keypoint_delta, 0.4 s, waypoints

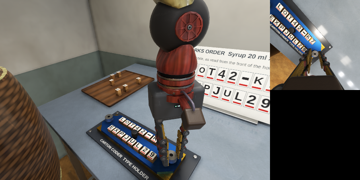R 60 304 233, 0 100 -1, 99 0 12, 26. Base. Camera 370, -4 49 87, 100 9 0

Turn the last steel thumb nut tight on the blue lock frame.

R500500500530500520467499480 B500500500
